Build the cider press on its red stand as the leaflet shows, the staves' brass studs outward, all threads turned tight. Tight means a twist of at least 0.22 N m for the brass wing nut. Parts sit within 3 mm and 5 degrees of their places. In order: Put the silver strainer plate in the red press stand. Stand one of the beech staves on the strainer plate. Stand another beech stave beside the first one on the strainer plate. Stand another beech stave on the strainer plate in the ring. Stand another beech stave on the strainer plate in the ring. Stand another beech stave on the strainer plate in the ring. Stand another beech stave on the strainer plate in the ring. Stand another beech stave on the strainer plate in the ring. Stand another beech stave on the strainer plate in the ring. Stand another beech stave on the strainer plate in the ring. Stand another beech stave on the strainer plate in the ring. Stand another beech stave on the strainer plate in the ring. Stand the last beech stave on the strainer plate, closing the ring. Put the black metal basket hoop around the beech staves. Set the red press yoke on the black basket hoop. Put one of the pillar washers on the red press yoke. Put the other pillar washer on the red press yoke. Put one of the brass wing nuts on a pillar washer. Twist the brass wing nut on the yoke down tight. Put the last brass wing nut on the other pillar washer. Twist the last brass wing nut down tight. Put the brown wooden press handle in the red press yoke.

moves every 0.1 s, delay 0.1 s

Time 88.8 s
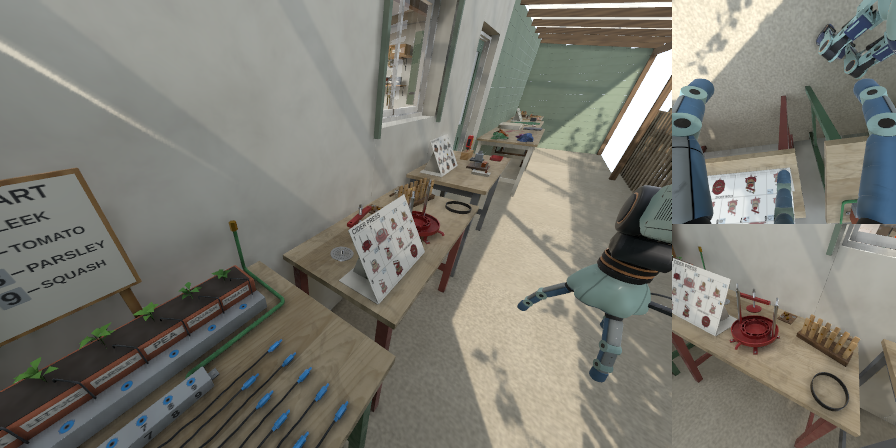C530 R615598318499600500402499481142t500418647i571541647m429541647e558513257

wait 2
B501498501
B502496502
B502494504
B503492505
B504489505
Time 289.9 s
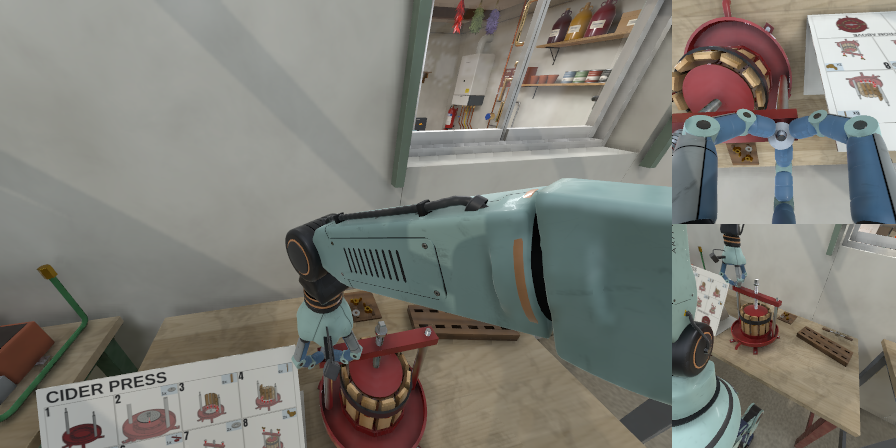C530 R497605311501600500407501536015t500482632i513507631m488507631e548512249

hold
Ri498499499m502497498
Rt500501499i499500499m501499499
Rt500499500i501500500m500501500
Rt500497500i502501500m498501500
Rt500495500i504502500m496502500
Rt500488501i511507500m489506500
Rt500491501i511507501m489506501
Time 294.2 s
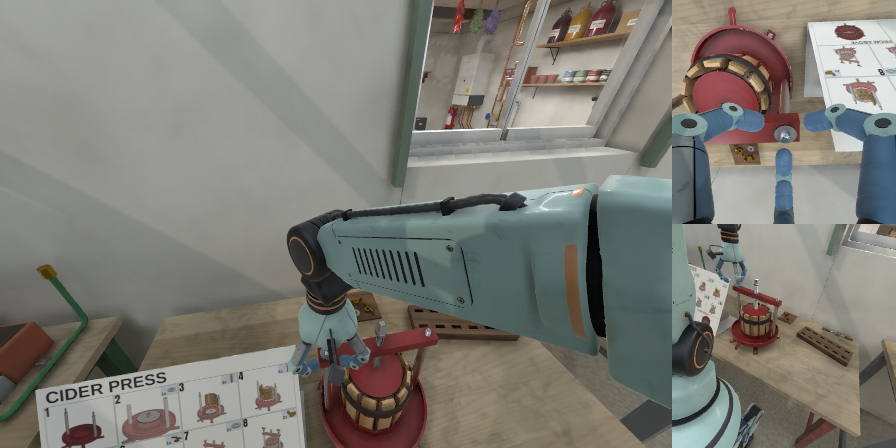C530 R498601309501600500407501536042t500471633i526514632m475514632e551511246

R498487506
R498487511
R498491510
R499497505
hold
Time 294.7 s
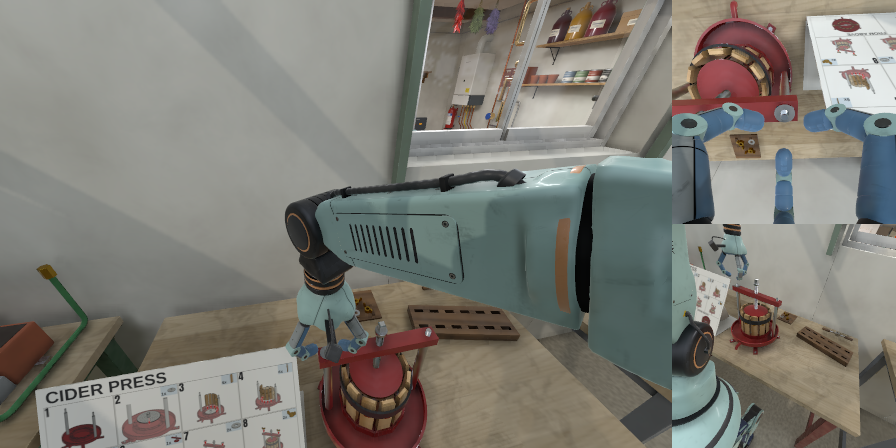C530 R497596312501600500407501536042t500471633i526514632m475514632e550511247

hold
R503498507t500502500i496498501m504498501
R507497517500502500500
R513499530500505500500t500506500i496498500m504498500
R517504541500506500500t500503499i498499498m502499498
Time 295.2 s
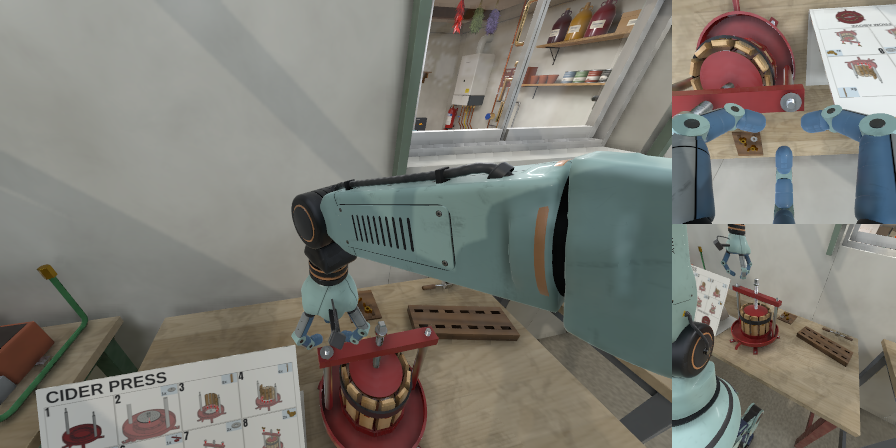C530 R500596320500600499408500539035t500473633i522513633m479512633e548512251

R519514549501508500500t500504498i496498497m504498497
R519525552501510500500t500499500i499499500m501499500
R516538549501511500500t500501499i497498499m503498499
R512547544501511500500t500499501i501501502m498501502
R511550542501512500500t500502500i498499500m502499500
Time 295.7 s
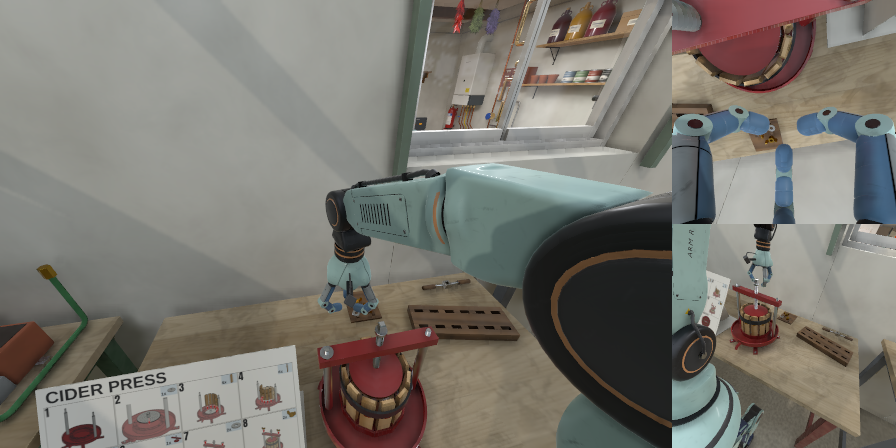C530 R509611345500600499416500555029t500476632i519511631m481511631e540519270

R510548541501512500500t500501501i501501501m498501501
R512547545501513500500
R513544547501513500500
R512545546502512500500
R511547543502511500500
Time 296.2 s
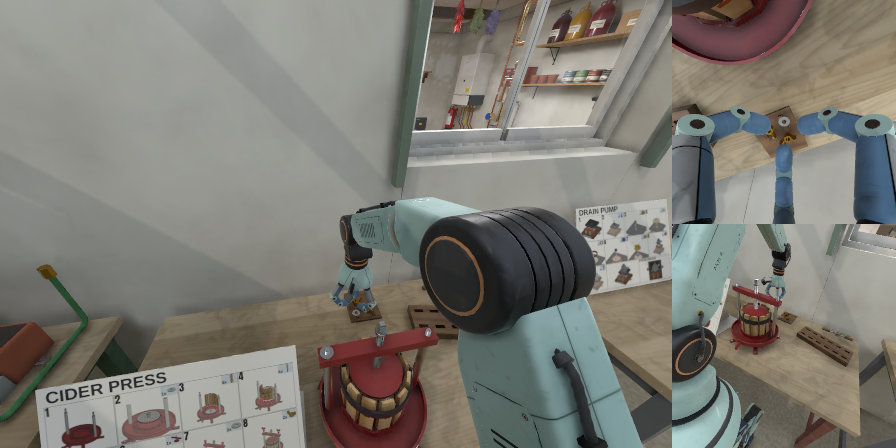C530 R516635369500600499431500573030t500477633i520512632m480512632e537536294

R510546537501509500500
R508542530501507500500
R504532520502505500500
R502522512501503500500
R501511505
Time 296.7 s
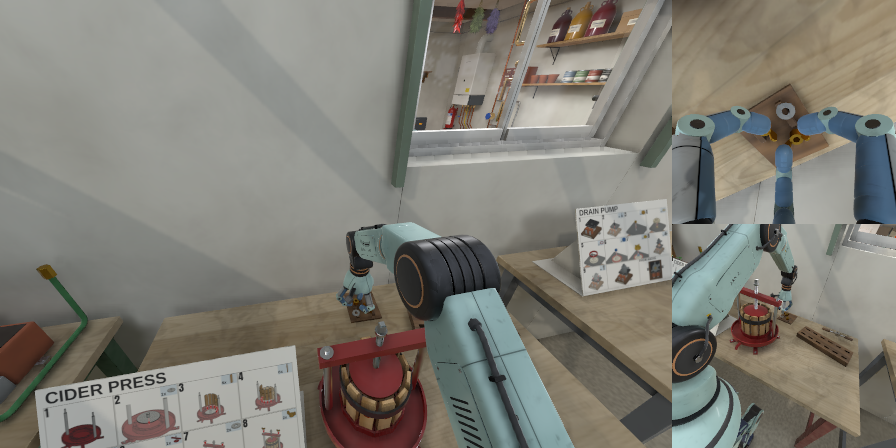C530 R519655383500600500440500580030t500477633i520512632m480512632e536552308

hold
R500500500501500500500
hold
R500501500
R499506500
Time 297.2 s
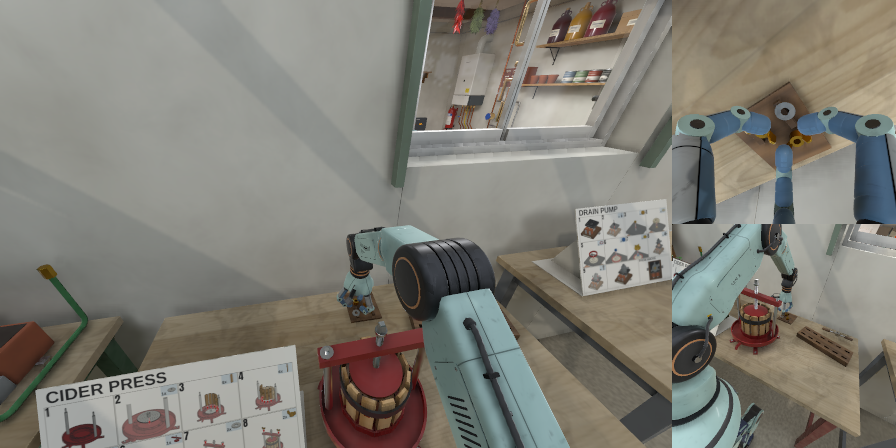C530 R520656383500600500440499580030t500477633i520512632m480512632e536553308

R499512500
R500517500500500499500
R500519501
R500518501
R500514500
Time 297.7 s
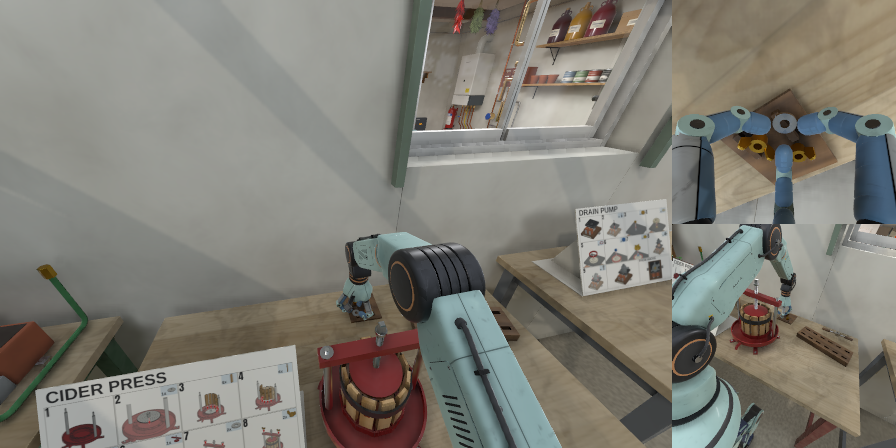C530 R519664384501600500440500580030t500477633i520512632m480512632e535557311

R500509500
hold
hold
Rt500505500i496498500m503498501
hold
